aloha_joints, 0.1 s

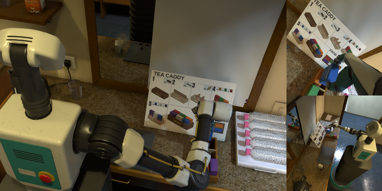R joints 10 49 89 53 -62 -7, 484 -506 180, 0 0 -100, 100 9 0, 59, tips 15 9 125, 24 83 125, 6 84 125, -11 43 56, -22 42 51. Torso joints 430. Base. Camera -507 -381 1230, 72 14 -68, 21 -98 3
[0.177, 0.858, 1.546, 0.917, -1.082, -0.119, 0.62, 0.015, 0.009, 0.125, 0.024, 0.083, 0.125, 0.006, 0.084, 0.125, -0.011, 0.043, 0.056, -0.022, 0.042, 0.051, 0.430, 0.000, 0.000, 0.000]

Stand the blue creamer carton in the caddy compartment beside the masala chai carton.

[0.175, 0.858, 1.552, 0.912, -1.084, -0.114, 0.46, 0.016, 0.026, 0.123, 0.023, 0.075, 0.125, 0.006, 0.077, 0.124, -0.011, 0.043, 0.056, -0.022, 0.042, 0.051, 0.430, 0.003, -0.018, -0.009]
